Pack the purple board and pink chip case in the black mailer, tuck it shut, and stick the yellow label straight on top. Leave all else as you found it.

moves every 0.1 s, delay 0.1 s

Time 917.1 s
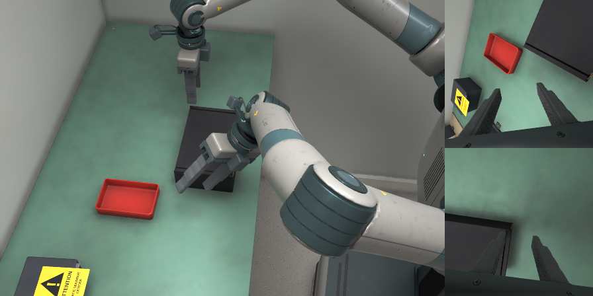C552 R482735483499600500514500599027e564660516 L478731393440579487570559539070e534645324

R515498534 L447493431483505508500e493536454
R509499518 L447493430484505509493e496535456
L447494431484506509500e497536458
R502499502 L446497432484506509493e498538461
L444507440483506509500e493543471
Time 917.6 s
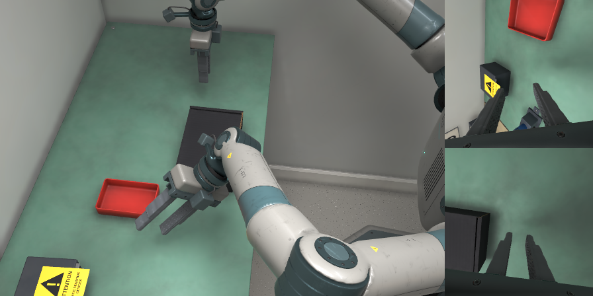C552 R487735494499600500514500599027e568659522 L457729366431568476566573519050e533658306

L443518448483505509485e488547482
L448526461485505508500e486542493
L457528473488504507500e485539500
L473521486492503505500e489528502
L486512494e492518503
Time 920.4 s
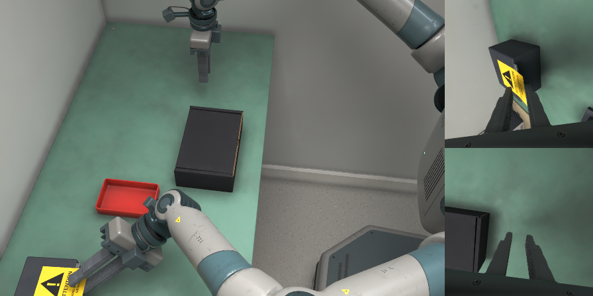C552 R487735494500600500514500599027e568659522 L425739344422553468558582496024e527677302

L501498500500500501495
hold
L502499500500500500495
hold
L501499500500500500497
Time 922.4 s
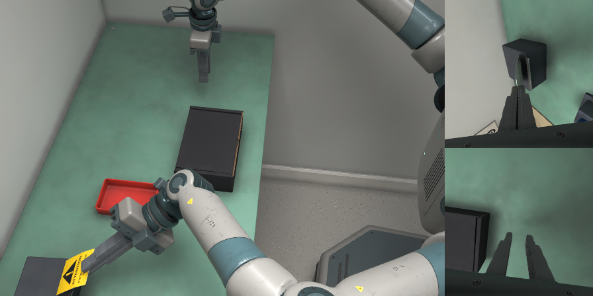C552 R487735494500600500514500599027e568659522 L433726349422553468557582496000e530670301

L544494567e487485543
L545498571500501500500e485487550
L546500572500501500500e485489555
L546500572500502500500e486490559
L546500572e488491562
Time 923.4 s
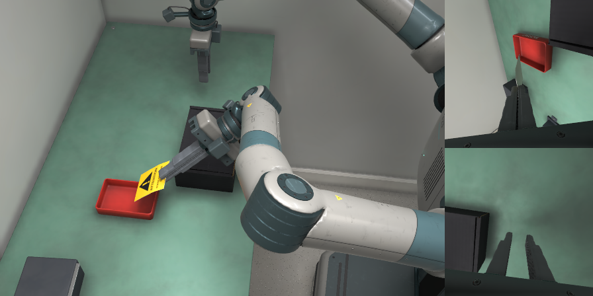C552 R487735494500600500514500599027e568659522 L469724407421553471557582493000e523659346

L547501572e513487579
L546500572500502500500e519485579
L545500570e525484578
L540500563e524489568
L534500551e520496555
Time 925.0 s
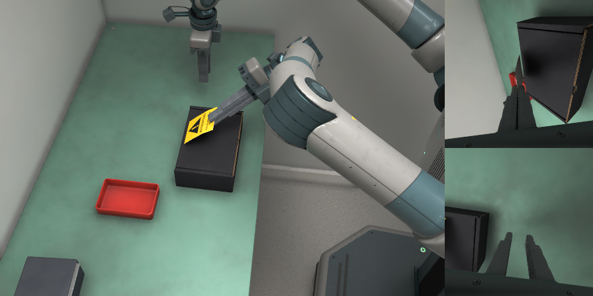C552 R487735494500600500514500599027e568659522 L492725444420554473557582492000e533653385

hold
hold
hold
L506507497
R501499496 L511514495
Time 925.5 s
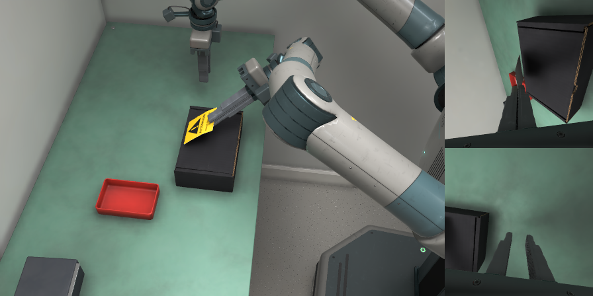C552 R487735494500600500514500599027e568659522 L492725443420554473557582492000e533653385

R500499483 L515520495
R499500466 L515520496
R497500444 L514520497
R496501428501500499500 L512520497
R496501418 L510519497
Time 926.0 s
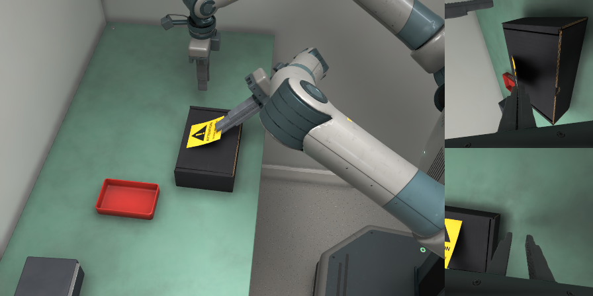C552 R486735483500600500514500599027e566659518 L497732442420553473557582492000e532656387

R496502415e474498445 L508518497
R497504419 L506514498
R499507426 L504510499
R501510442
R503513457
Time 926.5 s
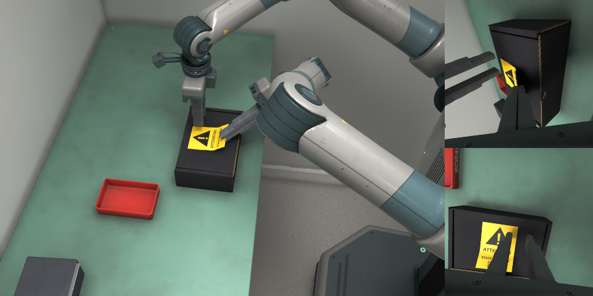C552 R484737450501600501514499599027e555658496 L499739442420553473557582492000e531661389

R503514475
R502514487
R501512495
R501509498
hold
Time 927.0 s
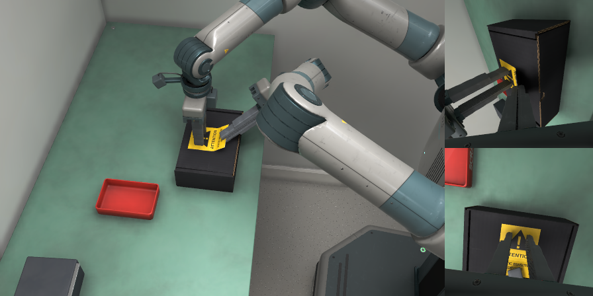C552 R485742444500600500514500599027e553660493 L499739442420553473557582492000e531661389

hold
L501500499
hold
hold
hold
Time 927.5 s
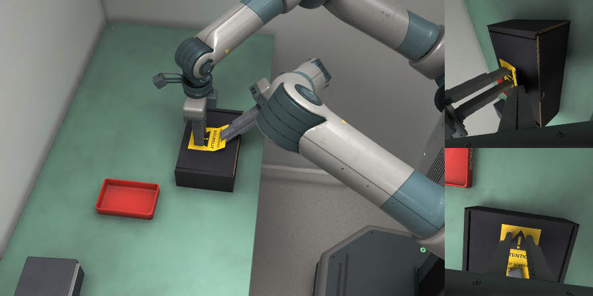C552 R485742444500600500514500599027e553660493 L499739442420553473557582492000e531661390

L499496499
R501504500 L499493500500500500510e503494500
L505488499500500501508e509484502
L515485497501501501512e516475504
L533489496504506500500e514473498
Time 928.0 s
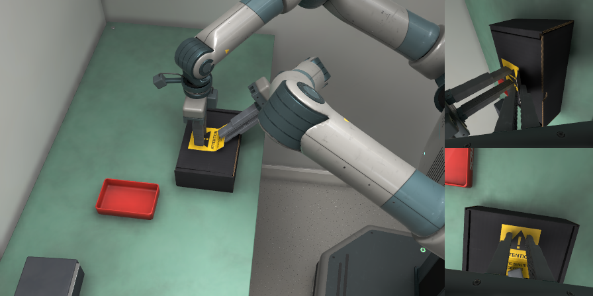C552 R485742444500600500514500599027e553660493 L499737442420553473557582492009e532659389

L543497494508511499500e508478489
L542511494511516498500
L533524495513518498500
L518532497513518498500
L507534499511517498500
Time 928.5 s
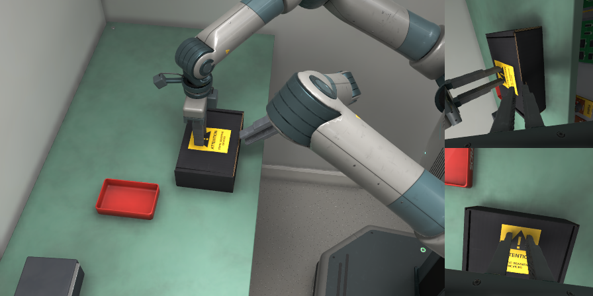C552 R485742444500600500514500599027e553660493 L513740440417556494556582492014e534652386

L500528500508513498500
R502504500 L497518501505508498500
R506504499 L497510501
R512504499
R521505497
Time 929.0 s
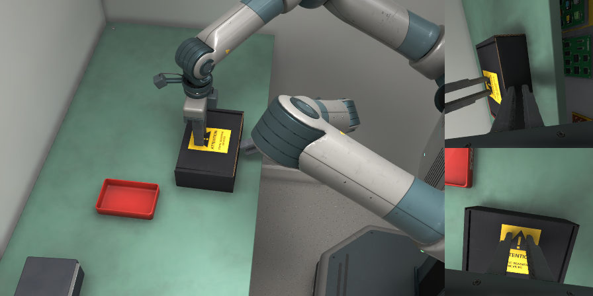C552 R485742444499600500514500599027e553660493 L513749440419558511557582492014e528658379

R528505497
R532505496
R534505496
R534505495e509489509
R532505496
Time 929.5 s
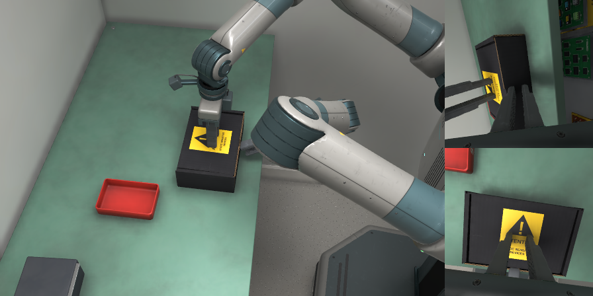C552 R494743443499600500514500599027e557656497 L513749440419558511557582492014e528659379

R525505497
hold
hold
hold
hold
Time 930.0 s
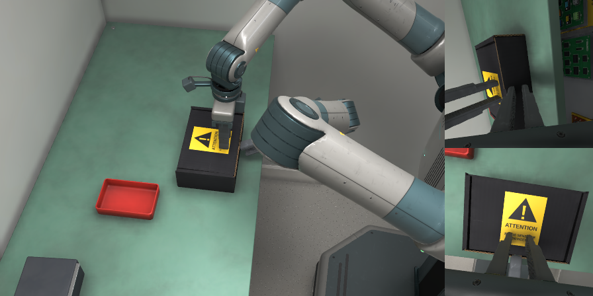C552 R501743442499600500514500599027e560652499 L513749440419558511557582492014e528659379

hold
R503492502 L505493496
R501480506 L509486491500500498500
R496471521 L509479479500500493500
R491467538500500500507 L507475467499500489510
R487471552 L503474459498500486500e500474429
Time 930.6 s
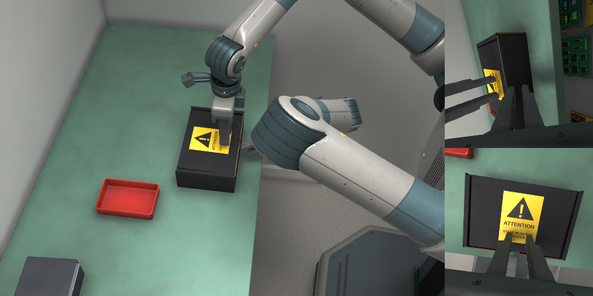C552 R500738445500600500514500599027e562650502 L515745437421561511560579492015e528654371

R485476560500500500512 L500475455498500484515e503476421
R483479563 L499475454498500483500
R484480563501500500525 L500475455498500483531
R486482557 L500477459498500485500
R489485547 L500481466498500488500
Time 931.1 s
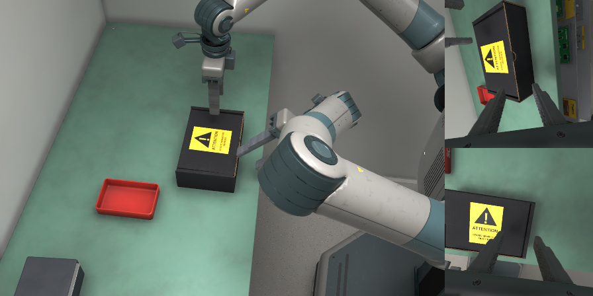C552 R494728468500600500514500599070e567652513 L514735419436576509576565490070e530646340

R493490532 L500487477499500492500
hold
hold
hold
hold
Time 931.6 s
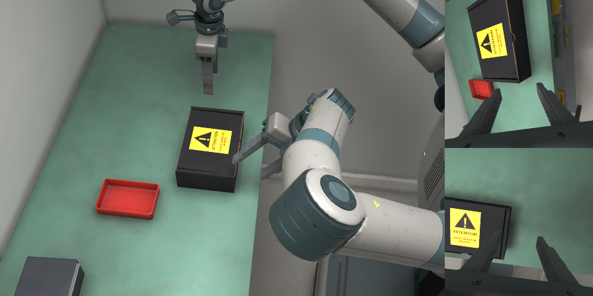C552 R491726479500600500514500599070e568653516 L514731412443582508581557489070e532645331

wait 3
R501499499
R500499499
hold
hold
L501500500
hold
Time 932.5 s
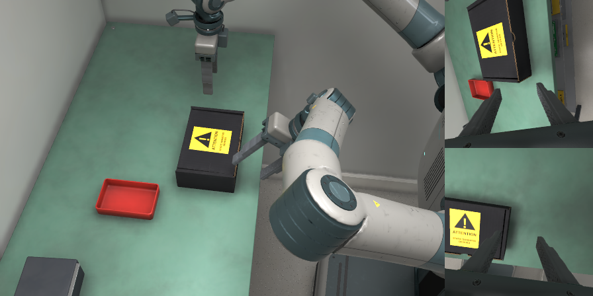C552 R491725478500600501514499599070e568653516 L514731412443582508581557489070e532645331

hold
hold
hold
hold
hold
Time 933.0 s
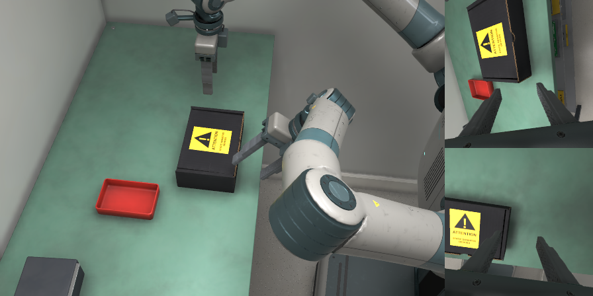C552 R491725478500600501514499599070e568653516 L514732412443582508581557489070e532645331

hold
hold
hold
hold
hold
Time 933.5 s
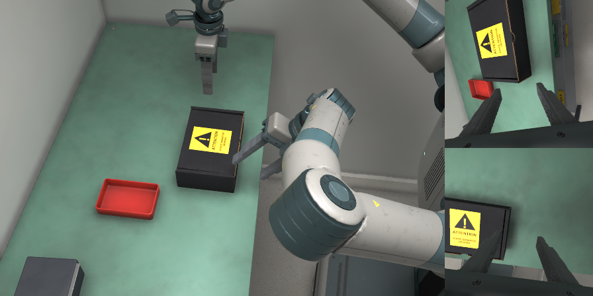C552 R491725478500600501514499599070e568653516 L514732412443582508581557489070e532645331

done
